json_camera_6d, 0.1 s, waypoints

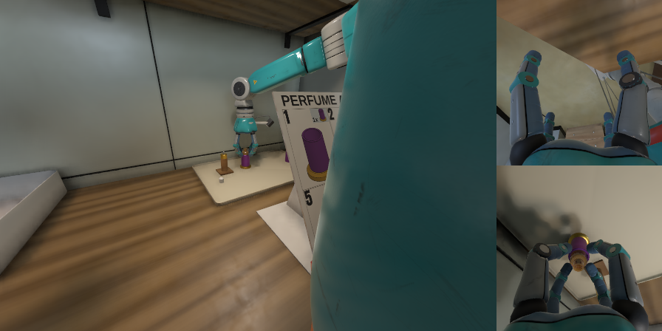R -10 -51 620, 1 92 39, -69 29 -66, 34, tips 0 -24 123, 24 0 123, 0 24 123, -25 0 123. L -276 107 -11, 0 92 39, 51 -33 80, 126, tips 0 73 123, 73 0 123, 0 -73 123, -73 0 123. Base. Head -60 23. Camera 259, 0 -92 -39
{"right": {"position": [-0.010, -0.051, 0.620], "rotation": [0.723, 0.261, -0.639, -0.690, 0.286, -0.665], "gripper": 0.034, "thumb": [0.000, -0.024, 0.123], "index": [0.024, 0.000, 0.123], "middle": [0.000, 0.024, 0.123], "ring": [-0.025, 0.000, 0.123]}, "left": {"position": [-0.276, 0.107, -0.011], "rotation": [-0.863, -0.198, 0.465, 0.505, -0.334, 0.796], "gripper": 0.126, "thumb": [0.000, 0.073, 0.123], "index": [0.073, 0.000, 0.123], "middle": [0.000, -0.073, 0.123], "ring": [-0.073, 0.000, 0.123]}, "base": [0.000, 0.000, 0.000], "head": [-1.040, 0.399]}

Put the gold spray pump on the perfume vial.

{"right": {"position": [-0.010, -0.063, 0.615], "rotation": [0.723, 0.261, -0.639, -0.690, 0.286, -0.665], "gripper": 0.034, "thumb": [0.000, -0.024, 0.123], "index": [0.024, 0.000, 0.123], "middle": [0.000, 0.024, 0.123], "ring": [-0.024, 0.000, 0.123]}, "left": {"position": [-0.276, 0.107, -0.012], "rotation": [-0.863, -0.197, 0.465, 0.505, -0.336, 0.795], "gripper": 0.126, "thumb": [0.000, 0.073, 0.123], "index": [0.073, 0.000, 0.123], "middle": [0.000, -0.073, 0.123], "ring": [-0.073, 0.000, 0.123]}, "base": [0.000, 0.000, 0.000], "head": [-1.024, 0.402]}
